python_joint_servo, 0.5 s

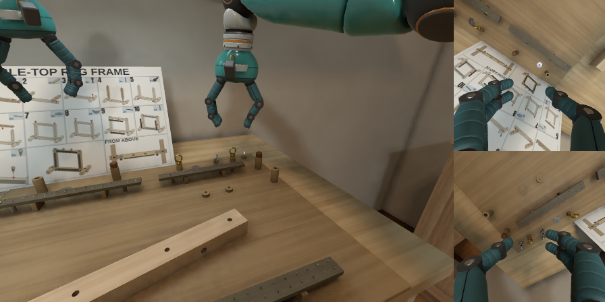R joints 86 27 -42 49 61 -97 -37, 643 -134 148, 9 4 -100, 36 93 7, 52, tips 0 -35 145, 12 34 147, -12 34 147. L joints 93 38 -47 45 70 -100 -30, 655 225 221, 10 -2 -100, -61 79 -7, 51, tips 0 35 145, 12 -34 147, -12 -34 147. Torso joints 471. Base. Head -13 22. Camera 198 -21 258, 90 -20 -38, -22 -98 0
right.servo_j([1.509, 0.479, -0.732, 0.848, 1.066, -1.692, -0.651])
right.gripper.move(0.052)
right.move_thumb(0.000, -0.035, 0.145)
right.move_index(0.012, 0.034, 0.147)
right.move_middle(-0.012, 0.034, 0.147)
left.servo_j([1.630, 0.664, -0.827, 0.778, 1.222, -1.739, -0.517])
left.gripper.move(0.051)
left.move_thumb(0.000, 0.035, 0.145)
left.move_index(0.012, -0.034, 0.147)
left.move_middle(-0.012, -0.034, 0.147)
torso.move(0.471)
base.move(0.000, 0.000, 0.000)
head.move(-0.220, 0.390)

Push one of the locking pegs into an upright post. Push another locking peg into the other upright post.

right.servo_j([1.510, 0.478, -0.732, 0.847, 1.066, -1.692, -0.650])
left.servo_j([1.629, 0.665, -0.826, 0.779, 1.222, -1.739, -0.518])
left.move_thumb(0.000, 0.034, 0.145)
left.move_index(0.012, -0.033, 0.147)
base.move(0.005, -0.046, -0.011)
